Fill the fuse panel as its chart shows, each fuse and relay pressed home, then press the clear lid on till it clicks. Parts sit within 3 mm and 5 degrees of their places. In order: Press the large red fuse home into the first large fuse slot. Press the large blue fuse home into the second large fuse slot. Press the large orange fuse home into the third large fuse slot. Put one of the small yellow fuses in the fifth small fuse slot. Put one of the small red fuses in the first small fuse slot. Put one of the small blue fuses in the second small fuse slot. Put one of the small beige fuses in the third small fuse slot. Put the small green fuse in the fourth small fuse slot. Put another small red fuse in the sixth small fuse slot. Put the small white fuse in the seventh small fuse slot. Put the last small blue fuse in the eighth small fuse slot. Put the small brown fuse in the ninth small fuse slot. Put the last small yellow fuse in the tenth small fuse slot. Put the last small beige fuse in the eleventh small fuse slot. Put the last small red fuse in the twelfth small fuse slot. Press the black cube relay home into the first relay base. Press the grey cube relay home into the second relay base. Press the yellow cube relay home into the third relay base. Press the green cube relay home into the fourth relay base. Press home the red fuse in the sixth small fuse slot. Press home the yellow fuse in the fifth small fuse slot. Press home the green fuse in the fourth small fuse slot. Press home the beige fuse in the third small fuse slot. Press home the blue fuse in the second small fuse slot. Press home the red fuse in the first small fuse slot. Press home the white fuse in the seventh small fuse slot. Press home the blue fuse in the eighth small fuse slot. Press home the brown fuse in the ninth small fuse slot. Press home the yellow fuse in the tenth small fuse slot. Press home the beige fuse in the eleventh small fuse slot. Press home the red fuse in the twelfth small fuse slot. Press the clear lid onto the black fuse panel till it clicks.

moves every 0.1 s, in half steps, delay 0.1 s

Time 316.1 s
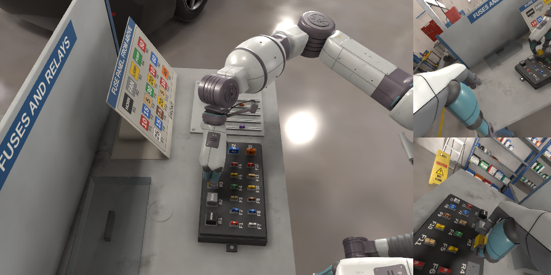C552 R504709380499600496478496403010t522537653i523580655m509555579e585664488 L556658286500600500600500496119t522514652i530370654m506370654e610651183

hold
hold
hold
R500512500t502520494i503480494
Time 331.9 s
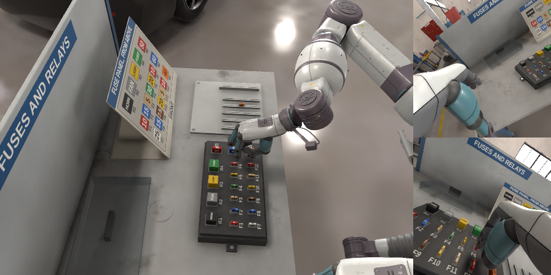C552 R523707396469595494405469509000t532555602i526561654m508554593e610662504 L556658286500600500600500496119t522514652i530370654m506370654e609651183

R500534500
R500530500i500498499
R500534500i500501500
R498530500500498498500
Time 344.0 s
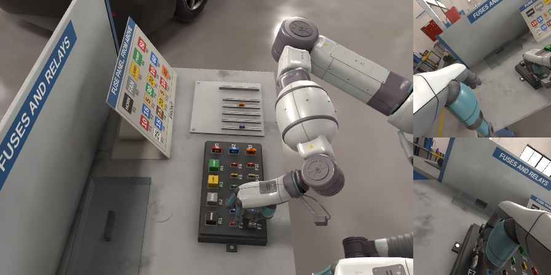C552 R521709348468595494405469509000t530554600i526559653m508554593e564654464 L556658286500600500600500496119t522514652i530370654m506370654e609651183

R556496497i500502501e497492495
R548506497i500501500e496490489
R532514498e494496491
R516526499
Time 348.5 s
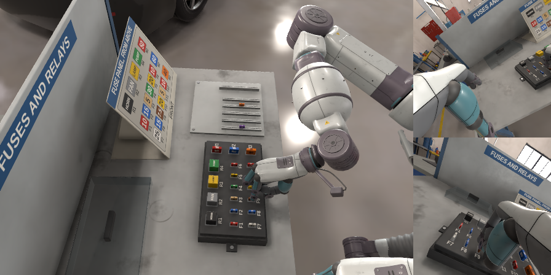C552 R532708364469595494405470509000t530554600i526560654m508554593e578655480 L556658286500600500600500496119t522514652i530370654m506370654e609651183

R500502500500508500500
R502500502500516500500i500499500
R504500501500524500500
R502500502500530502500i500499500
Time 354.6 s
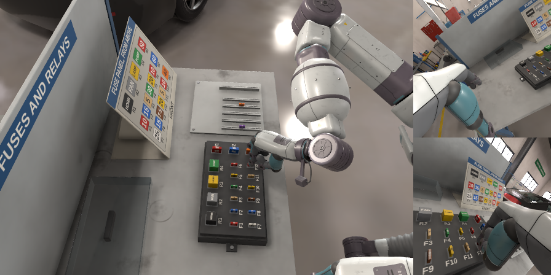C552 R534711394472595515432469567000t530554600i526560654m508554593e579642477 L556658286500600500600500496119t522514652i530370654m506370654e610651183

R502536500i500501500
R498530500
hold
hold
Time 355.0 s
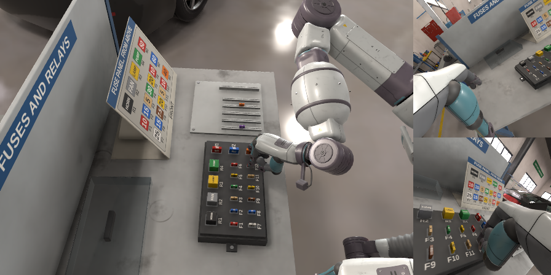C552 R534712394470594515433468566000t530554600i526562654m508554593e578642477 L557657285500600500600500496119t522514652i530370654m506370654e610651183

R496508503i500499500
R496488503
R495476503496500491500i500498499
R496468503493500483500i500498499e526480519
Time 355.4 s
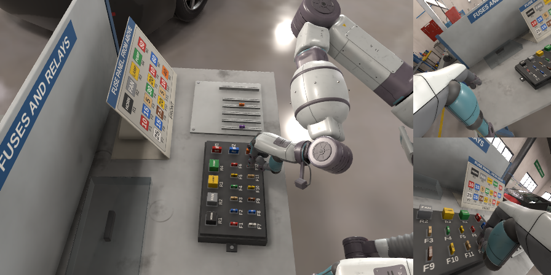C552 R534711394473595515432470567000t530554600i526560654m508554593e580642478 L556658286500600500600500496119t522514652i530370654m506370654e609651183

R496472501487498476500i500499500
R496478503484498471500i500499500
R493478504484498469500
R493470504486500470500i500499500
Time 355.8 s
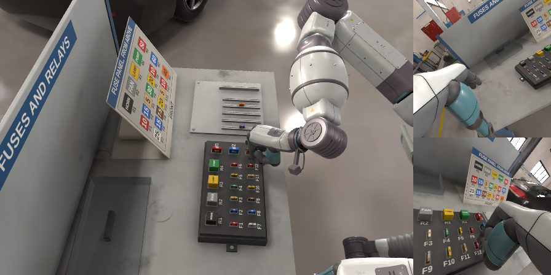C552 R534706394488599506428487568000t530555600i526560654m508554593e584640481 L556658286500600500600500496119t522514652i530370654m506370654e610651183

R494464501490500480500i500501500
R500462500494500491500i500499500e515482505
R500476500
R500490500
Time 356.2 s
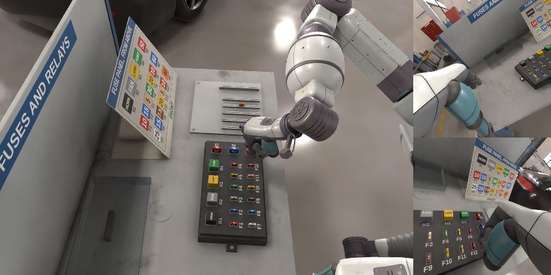C552 R534699394500600500427500568000t530554600i526560654m508554593e588639484 L556658286500600500600500496119t522514652i530370654m506370654e610651183

hold
hold
hold
hold
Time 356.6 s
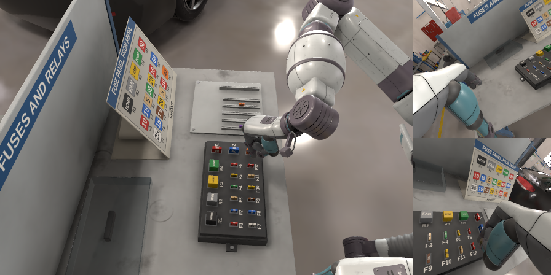C552 R534699394500600500427500568000t530555600i526559653m508554593e589638484 L556658286500600500600500496119t522514652i530370654m506370654e610651183

Rt499501509i499510503m500500505
Rt497491534i499531506m499506526
Rt494462551i502553503m499533551
Rt493440542i506551499m500563553
Rt495442519i507541495m502566533
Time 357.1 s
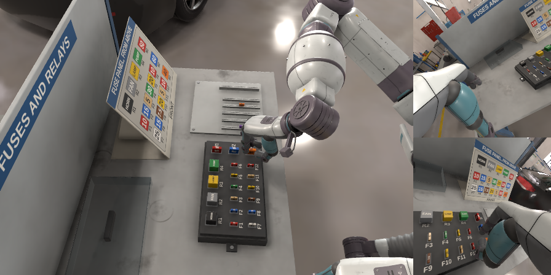C552 R534699394500600500427500568029t525535644i526597659m507571635e589638484 L556658286500600500600500496119t522514652i530370654m506370654e610651183

Rt498467502i506524495m502540509
Rt499485497i504513496m501520500
hold
hold
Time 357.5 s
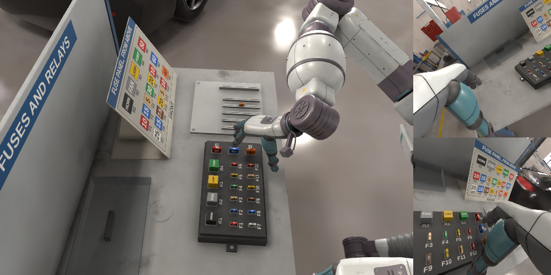C552 R534699394500600500427500568118t522488652i533625655m509627654e589638484 L556658286500600500600500496119t522514652i530370654m506370654e610651183

hold
R480500492500496500500t500506501i500502499m500498500
R455500480500490500500t500510501i500499499m500494500
R428502467500484500500t500512501i500496499m500491500
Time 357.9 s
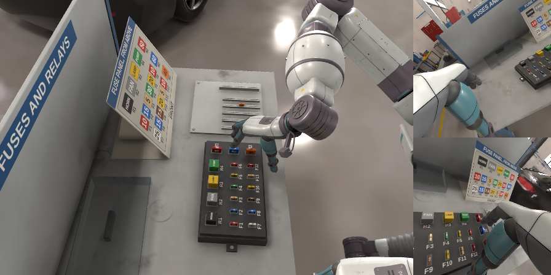C552 R530699392500600500425500566112t522492653i533621656m509628654e587638483 L556658286500600500600500496119t522514652i530370654m506370654e610651183

R410504459500482500500t500511500i501495498m500490500e460500461
R399502455500480500500t500511500m500490500e457498456
R397502453500478500500t500511500i501495499m500489500e457502456
R397502453498478502500t500511500i500493500m500489500e459506459
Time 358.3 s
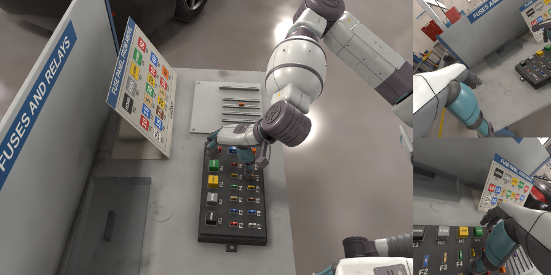C552 R513699385501600501418501557092t522504653i534616654m509616654e580638477 L556658286500600500600500496119t522514652i530370654m506370654e609651183

R395502454499478504500t500511500i500490500m500489500e458508455
R395502454499478504500t500511500i500489500m500489500e458510453
R395502452498478502500t500510500i500489500m500489500e458512451
R395500452498478502500t500509500i500489500m500489500e459510449
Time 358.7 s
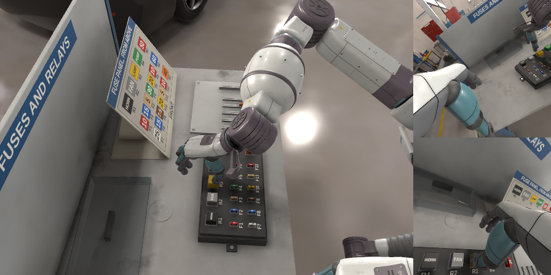C552 R490700375501600500409501542062t522519653i534602655m509601655e569640464 L556658286500600500600500496119t522514652i530370654m506370654e609651183

R397502451498478502500t500508500i500489500m500489500e461512449
R397502453499478504500t500508500i500489500m500489500e460514445
R395502454499478504500t500508500i500489500m500490500e460520443
R395500454499478504500t500502500i500495500m500495500e461516438
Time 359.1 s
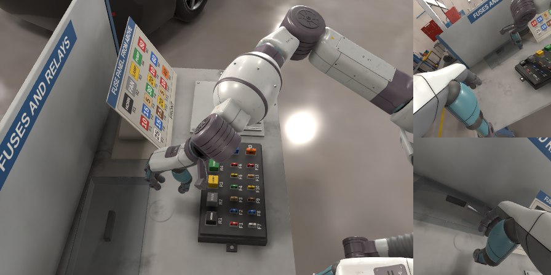C552 R472700367502600500404501529041t521528653i534590655m509588655e563641456 L556658286500600500600500496119t522514652i530370654m506370654e609651183

R395502452498478502500t500502500i500495500m500496500e460518431
R395500452498478502500t500499500i500499500m501500500
R397502451499478504500t500507498i499496499m500496498
R401502454499478504500t500501500i500499500m500499500
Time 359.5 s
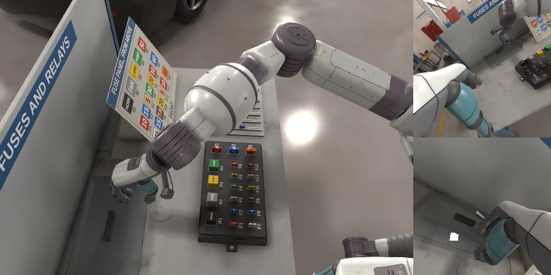C552 R451700357502600500401502515034t522530653i534585655m509584655e554645442 L556658286500600500600500496119t522514652i530370654m506370654e610650183

R408502459499480504500t500501500e468522421
R429500469499486504500t501509498i500495499m500496499
R453498479501490504500t500499500i500499500m500501500
R477498488t500502500i500498500m500499500
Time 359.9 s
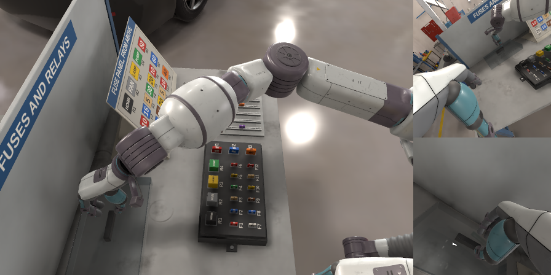C552 R434701350501600500400501503024t522536652i534581654m509581654e548650426 L556658286500600500600500496119t522514652i530370654m506370654e609651183

Rt499496502i500503501m500503501
hold
hold
Rt500499500
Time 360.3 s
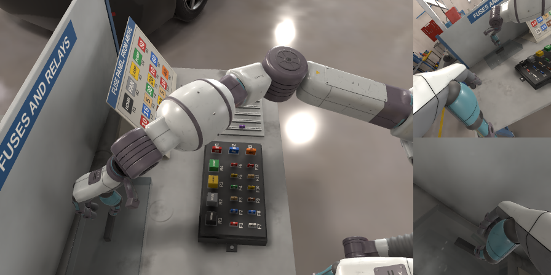C552 R432701349500600500400500501030t521533654i534583655m509583654e547651423 L556658286500600500600500496119t522514652i530370654m506370654e610651183

R501508494
R505522485
R509538476500498500500
R513548473
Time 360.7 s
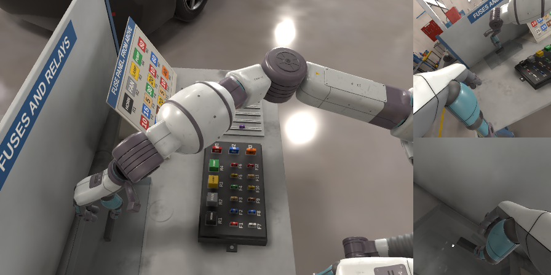C552 R433705347500600500400500501030t521533653i534583655m509583654e546653422 L556658286500600500600500496119t522514652i530370654m506370654e610651183

R510548478e500516500
R506542487e497512496
R501526496
hold
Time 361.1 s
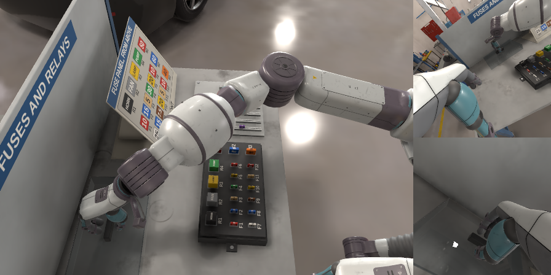C552 R434712344500600501400500500031t521533653i534583655m509583654e546655422 L556658286500600500600500496119t522514652i530370654m506370654e610651183

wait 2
R500500500
Rt500502500i500498500m500499500
Rt500506500i500495500m500495500
Ri500494500
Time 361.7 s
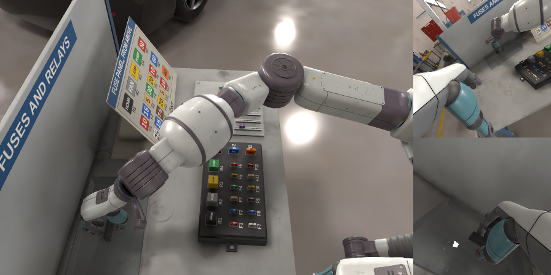C552 R434713344500600500400500500030t521533653i534583655m509583654e546656422 L556658286500600500600500496119t522514652i530370654m506370654e610651183

Rt500505500i500494500m500495500
Rt500505500i500494500m500495500
Rt500504500i500494500m500495500
Rt500505500i500499500m500495500
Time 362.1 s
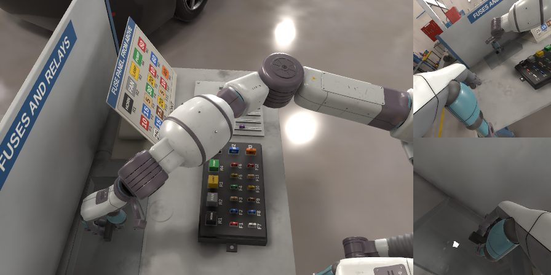C552 R434713344500600500400500500017t522539653i534576655m509577654e546656422 L556658286500600500600500496119t522514652i530370654m506370654e610651183

Rt500501500i500498499m500499500
Rt501513495i499492497m500495497
Rt503527490i497485495m499488494
R500498500t504536484i496480492m499483491
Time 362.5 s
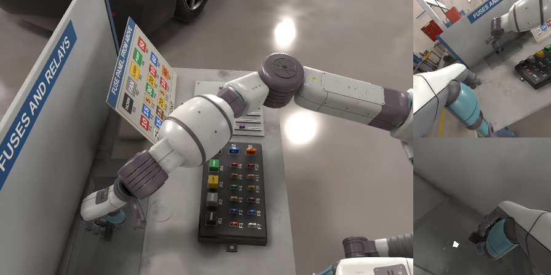C552 R434713344500600500400500500012t522542653i534574655m509574654e546656422 L556658286500600500600500496119t522514652i530370654m506370654e610651183

R500484500
R502468500
R508444498
R518428498
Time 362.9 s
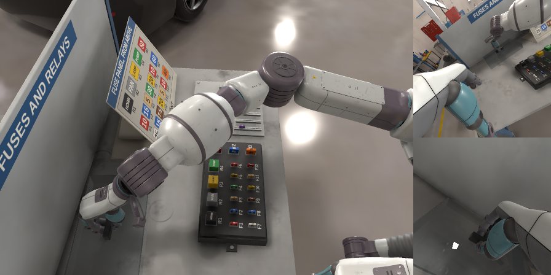C552 R434710344500600500400500500010t521544653i533573655m510574654e546655422 L556658286500600500600500496119t522514652i530370654m506370654e610651183

R534412497e516450517
R553412498e520446529
R578430495500502500500e525446542
R600456492e527460556
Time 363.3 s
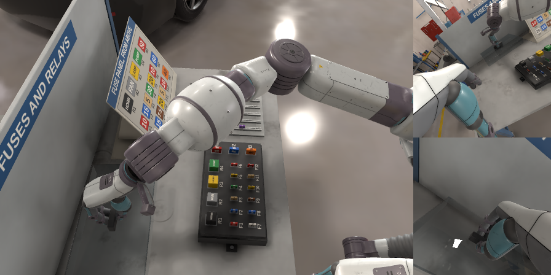C552 R442694343500600500400500500010t521544653i533573655m510574654e548647425 L556658286500600500600500496119t522514652i530370654m506370654e609651183

R615482491500502498500e528470560
R617494491e525476552
R618498489e525474546
R620500488500502498500e522480538
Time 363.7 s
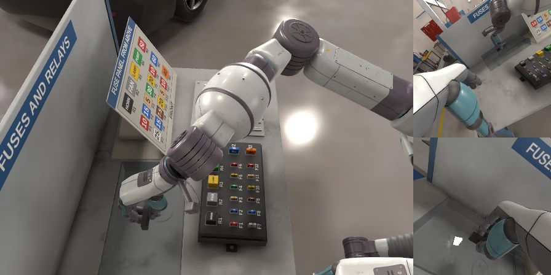C552 R467690341499600500400499502010t521544653i533573655m510574654e555639439 L556658286500600500600500496119t522514652i530370654m506370654e610651183

R620500490e524480540
R620500497499502496500e523480536
R616500511501502496500e527482542
R614498528e530488549
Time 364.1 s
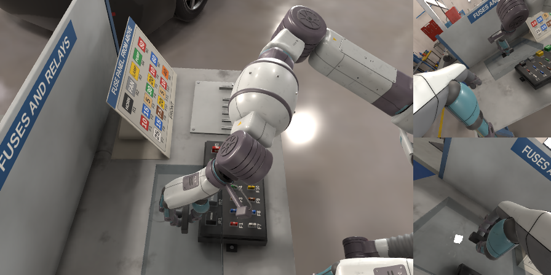C552 R488690339499600499400499503010t521544653i533573655m510574654e559636445 L556658286500600500600500496119t522514652i530370654m506370654e610651183

R604500553501502496500e540492566
R588498574e551494580
R568498595499504496500e559504590
R552500606e566514597
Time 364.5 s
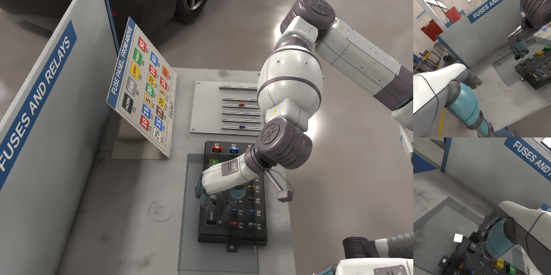C552 R510690353499600500400499505010t521544653i533573655m510574654e570634463 L556658286500600500600500496119t522514652i530370654m506370654e610651183

R539498613e570522594
R532502608502502498500e571524590
R524514591e562526575
R520530567e545528554
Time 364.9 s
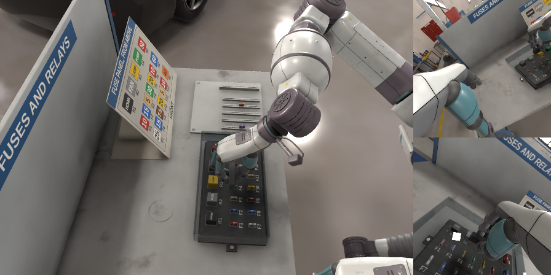C552 R516690372499600499400499506010t521544653i533573655m510574654e581638477 L556658286500600500600500496119t522514652i530370654m506370654e610651183

R511538536e522526530
R503538514e507516513
R500524500
hold
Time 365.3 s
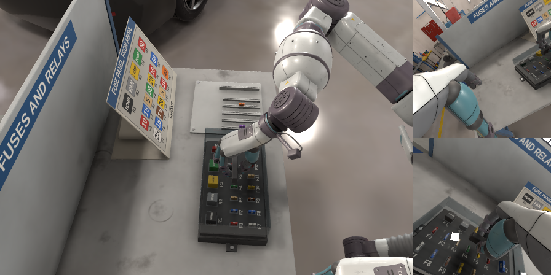C552 R518698379500600500400500506010t521544653i533573655m510574654e587643485 L556658286500600500600500496119t522514652i530370654m506370654e610651183

hold
hold
R500498502
hold
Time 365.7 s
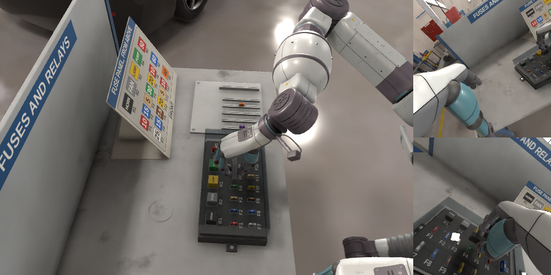C552 R518698379500600500400500506010t521544653i533573655m510574654e587643485 L556658286500600500600500496119t522514652i530370654m506370654e610651183

R500500500
R504502501
R506506501
R507508503
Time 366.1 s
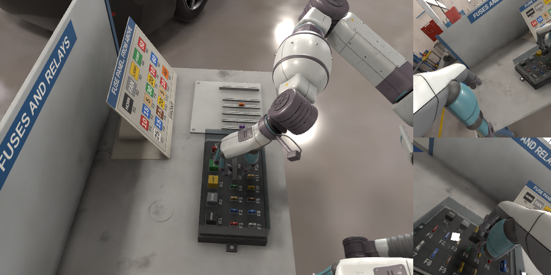C552 R518699379500600500400500506010t521544653i533573655m510574654e587643485 L556658286500600500600500496119t522514652i530370654m506370654e610651183

R502508502
R500508500
R500508498
R502510498
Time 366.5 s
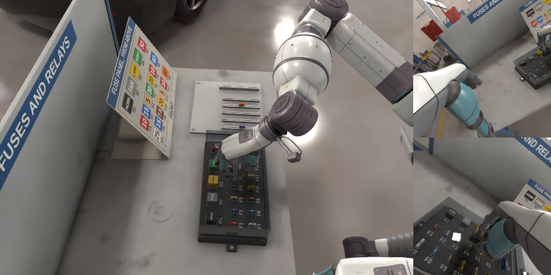C552 R519701379500600500400500506010t521544653i533573655m510574654e587644485 L556658286500600500600500496119t522514652i530370654m506370654e610651183

R502510500
hold
hold
hold
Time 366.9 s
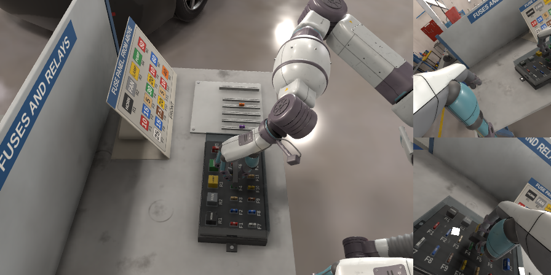C552 R519703379500600500400500506010t521544653i533573654m510574654e587645486 L556658286500600500600500496119t522514652i530370654m506370654e610651183

R502508500
R502516500
R500522500
R502522502t505534485i498481493m497483492
R503528504
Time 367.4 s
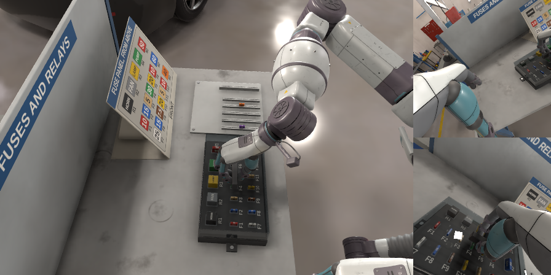C552 R519704378499600500400499506009t521544652i533573654m510574653e586647485 L556658286500600500600500496119t522514652i530370654m506370654e610651183

R503536504
hold
R503534504
hold
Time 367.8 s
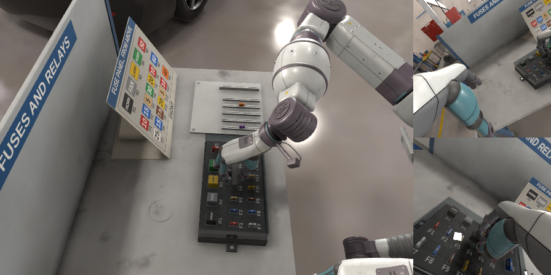C552 R519705378498600500400498506009t521544652i534574655m508574654e586647486 L557658286500600500600500496119t522514652i530370654m506370654e610651183

hold
R503530504t502518494i498490497m500491497e500502502
R503524504t500499500i500499500m500499500
R503518504i500501500m500501500
R501512504t500499500
R503504504i500501500
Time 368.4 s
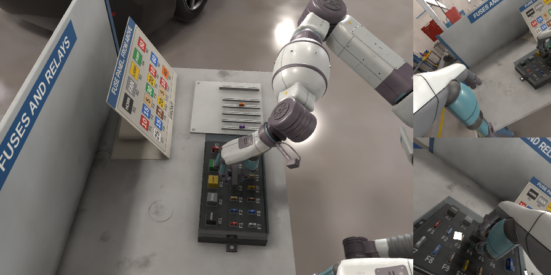C552 R519705379499600500400499506013t522542652i535575655m508576654e587646486 L556658286500600500600500496119t522514652i530370654m506370654e609651183

R503498504t500499500i500501500m500500499
R500488502t500495500i500505500m500504500
R500476502t500490500i499508499m500509500
R502462500t500488500i499512499m501514500
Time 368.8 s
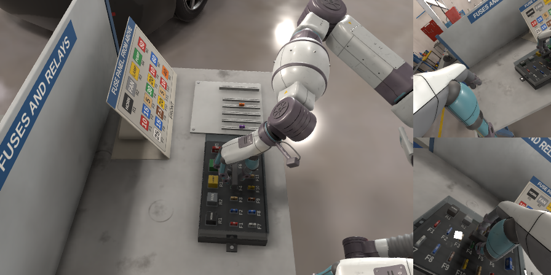C552 R519705379500600500400500506016t522541652i535578655m508578654e587646486 L556658286500600500600500496119t522514652i530370654m506370654e609651183

R505450503t500488501i499511500m501513501e510474498
R511432512t500488500i500510500m501511500e522468506
R521416524t500488500i500509500m500509500e531484520
R540418545t500491500i500507500e544508538
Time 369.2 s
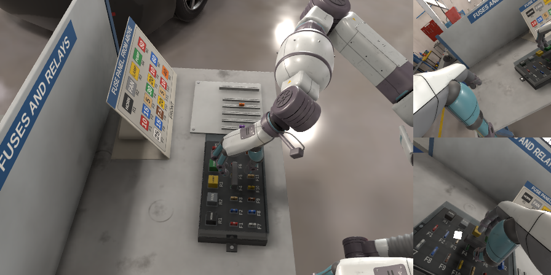C552 R520695380500600500400500506045t522527653i534591654m509593655e589642486 L556658286500600500600500496119t522514652i530370654m506370654e609651183

R554430565m500503500e561518551
R564442575e568530556
R567448579e576530556
R569454580
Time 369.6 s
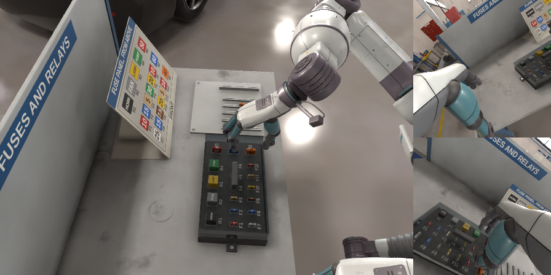C552 R532679393499600500400499506060t521518653i534598654m509599654e604646498 L556658286500600500600500496119t522514652i530370654m506370654e610651183

R569452580e585526550
R568452576e576532542
R561458569
R547470554
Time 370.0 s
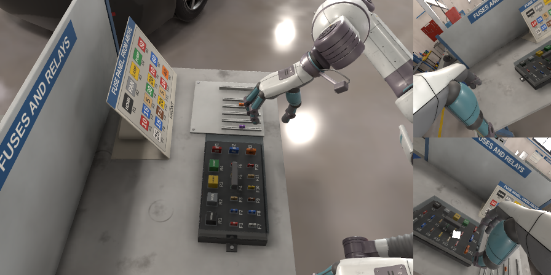C552 R544670406499600500400499506060t521518653i534598654m509599654e617651505 L556658286500600500600500496119t522514652i530370654m506370654e610651183

R532478537
R514490518
hold
R498502500
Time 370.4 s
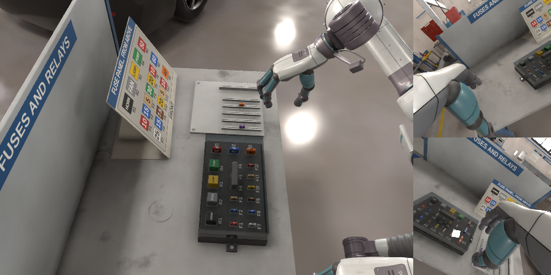C552 R551665415500600500400500506060t521518653i534598654m509599654e626653509 L556658286500600500600500496119t522514652i530370654m506370654e610651183

hold
hold
hold
hold
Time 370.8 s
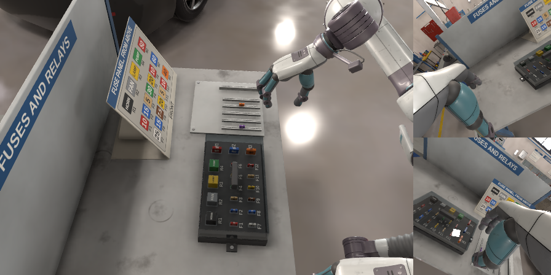C552 R551666415500600500400500506060t521518653i534598654m509599654e626653509 L556658286500600500600500496119t522514652i530370654m506370654e609651183

R500500500
hold
hold
hold
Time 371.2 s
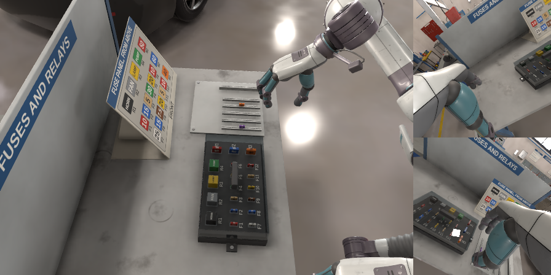C552 R551666415500600500400500506060t521518653i534598654m509599654e626653509 L556658286500600500600500496119t522514652i530370654m506370654e609651183

hold
hold
hold
hold
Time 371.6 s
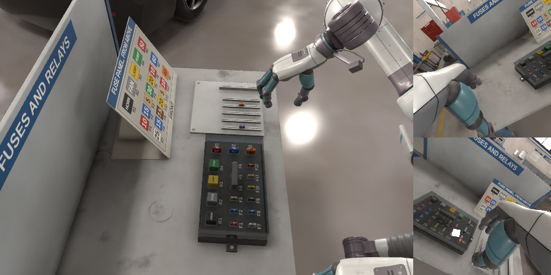C552 R551666415500600500400500506060t521518653i534598654m509599654e626653509 L556658286500600500600500496119t522514652i530370654m506370654e609651183

done
